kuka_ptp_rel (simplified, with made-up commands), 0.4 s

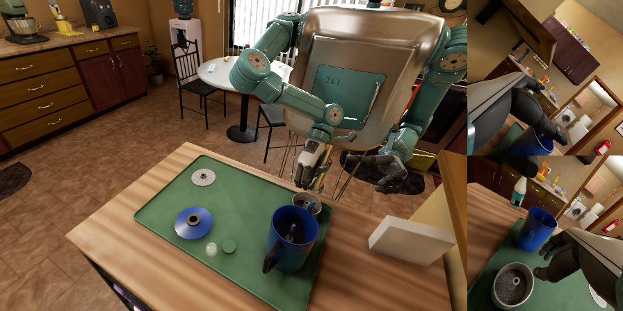R joints 82 8 -122 119 -149 95 -32, 351 -20 150, 14 13 -98, 94 -34 9, 26, tips 15 26 124, 24 67 125, 6 67 125. L joints -24 10 -15 125 30 0 61, 384 102 286, 57 -82 8, -81 -57 -12, 96, tips 15 12 123, 21 -106 124, 4 -106 125. Torso joints 529. Camera 900 -31 656, -70 -32 -63, -44 90 3

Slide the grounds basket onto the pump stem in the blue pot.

R: PTP_REL {A1 -4.78, A2 -7.50, A3 -5.31, A4 -12.72, A5 0.64, A6 -7.78, A7 -9.70}
R: GRIP(22.7)
R: SET_thumb({thumb_x 0.5, thumb_y 2.7, thumb_z -0.4})
R: SET_index({index_x 0.0, index_y -4.5, index_z 0.0})
R: SET_middle({middle_x 0.0, middle_y -1.0, middle_z 0.5})
